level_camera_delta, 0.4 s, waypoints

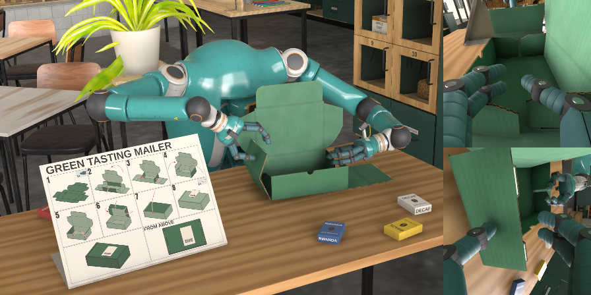R 73 679 1859, 72 64 28, 64 -76 9, 50, tips 0 -34 146, 12 33 146, -12 33 147. L 307 747 1931, -95 14 -28, -26 13 96, 17, tips 0 14 143, 12 -21 146, -12 -19 145. Base. Camera 1608, -2 34 94, 100 5 0

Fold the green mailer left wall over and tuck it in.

R573518521495498518499t500501500i500500500m500500500 L500516502503500501510t500508502i500500500m500498501 B500500500
